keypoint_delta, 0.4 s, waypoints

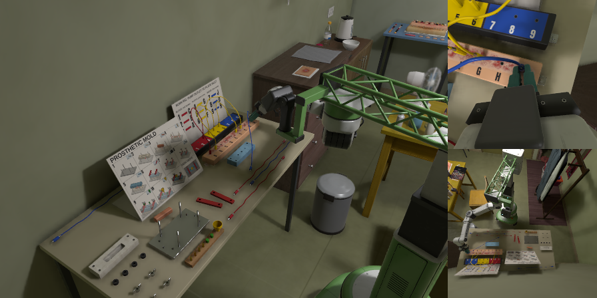R 154 1033 1807, -63 77 10, 15 0 99, 11. Base. Camera 1086, 0 57 82, 100 1 0

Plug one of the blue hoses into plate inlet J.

R510491496499500488504500514
